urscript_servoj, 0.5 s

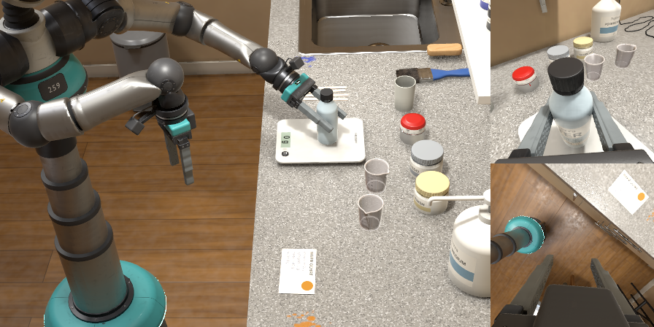R joints 93 0 -74 63 -96 105 165, 461 62 239, 1 0 -100, 97 -22 1, 61. L joints -23 58 18 95 -135 21 16, 449 522 91, 88 18 -44, 20 -98 -1, 49. Torso joints 346. Camera 1538 -603 1333, -60 46 -66, 66 75 -8
servoj([1.6171, 0.0061, -1.2982, 1.0919, -1.6683, 1.8331, 2.8734]) # right
rq_move(61) # right
servoj([-0.4076, 1.0045, 0.3178, 1.6499, -2.3521, 0.3741, 0.2733]) # left
rq_move(99) # left
set_torso([0.346])

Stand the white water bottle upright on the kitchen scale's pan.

servoj([1.6171, 0.0043, -1.2987, 1.0889, -1.6687, 1.8325, 2.8718]) # right
servoj([-0.3890, 0.9916, 0.2928, 1.6253, -2.3647, 0.3566, 0.2703]) # left
rq_move(132) # left
